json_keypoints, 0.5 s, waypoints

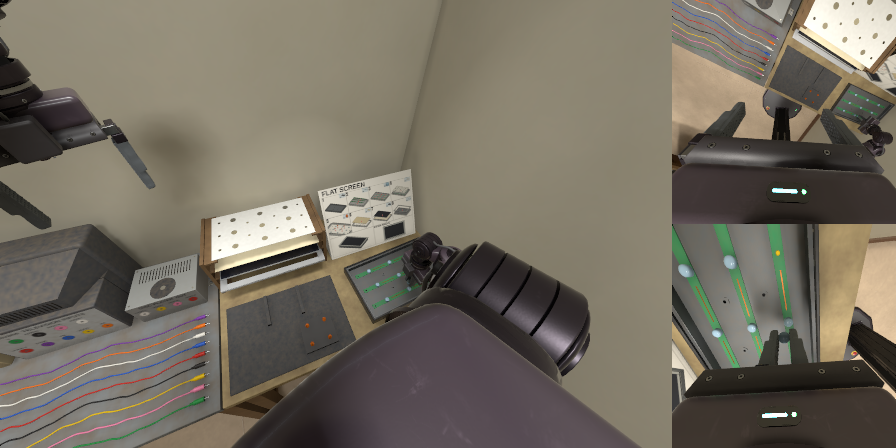R 225 -533 60, 0 1 -100, -93 38 1, 15. L 512 24 604, 0 0 -100, 0 -100 0, 110. Base. Head -43 47. Camera 113 -57 805, 50 -46 -73, -68 -73 0
{"right": {"points": [225.6, -533.8, 180.3, 241.2, -539.6, 60.2, 209.1, -526.6, 60.4]}, "left": {"points": [512.2, 23.3, 723.5, 512.0, -41.5, 603.4, 512.0, 88.5, 603.7]}, "base": [0.0, 0.0, 0.000], "head": [-0.748, 0.821]}

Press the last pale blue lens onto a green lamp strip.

{"right": {"points": [188.6, -622.3, 163.1, 197.8, -626.1, 43.1, 178.9, -618.6, 43.1]}, "left": {"points": [512.4, 24.3, 723.5, 512.2, -40.5, 603.4, 512.1, 89.5, 603.7]}, "base": [-0.3, 0.7, 0.000], "head": [-0.746, 0.821]}
